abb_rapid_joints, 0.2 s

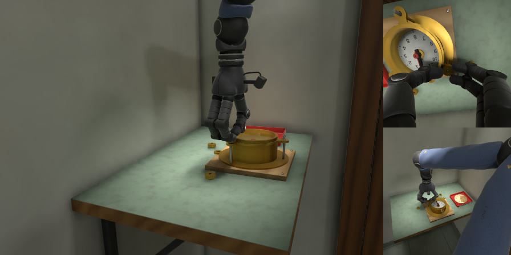R joints 124 15 -111 109 -68 27 61, 664 61 82, 1 0 -100, -55 84 0, 14, tips 0 -19 158, 15 18 160, -15 16 161. Torso joints 449. Base. Camera 41 374 279, 92 -31 -23, -33 -94 -3
MoveAbsJ [124.4,14.5,-110.8,109.2,-68.1,27.1,60.8], vmax, fine, tool0;
g_MoveTo 14.0;
Set_thumb [0.0,-19.3,158.5];
Set_index [15.2,18.4,160.5];
Set_middle [-15.2,16.0,160.9];
Set_torso [449.4];
Set_base [0.0,0.0,0.0];

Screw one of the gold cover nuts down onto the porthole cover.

MoveAbsJ [122.6,15.1,-108.3,109.0,-71.0,26.1,86.1], vmax, fine, tool0;
g_MoveTo 0.0;
Set_thumb [0.0,-8.6,152.6];
Set_index [15.2,8.6,155.8];
Set_middle [-15.2,6.5,155.2];
Set_base [-0.1,0.0,0.0];
